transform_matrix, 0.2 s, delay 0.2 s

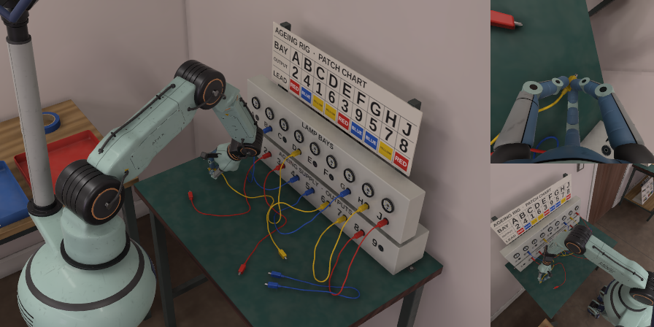R 490 289 806, -14 63 -76, 76 57 33, 6, tips 0 -15 146, 5 2 144, -11 8 146. Base. Camera -317 -1074 2090, 44 64 -63, 82 -57 0
matrix: -0.638 0.757 -0.141 0.490 0.531 0.566 0.631 0.289 0.557 0.328 -0.763 0.806; gripper: 0.006; thumb: 0.000 -0.015 0.146; index: 0.005 0.002 0.144; middle: -0.011 0.008 0.146
base: 0.000 0.000 0.000

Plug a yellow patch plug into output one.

matrix: -0.560 0.825 -0.074 0.491 0.650 0.493 0.579 0.289 0.514 0.277 -0.812 0.831; gripper: 0.000; thumb: 0.000 -0.005 0.142; index: -0.001 -0.001 0.140; middle: -0.003 -0.002 0.140
